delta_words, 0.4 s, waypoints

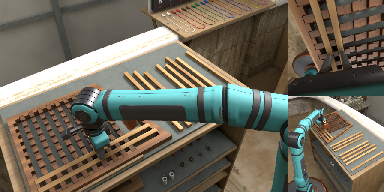R -168 740 530, 0 100 0, -55 0 84, 28. Camera 788, -1 67 74, 100 2 0

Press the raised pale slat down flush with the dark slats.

R right 1 up 9 away 2 tipaway 0 close 1
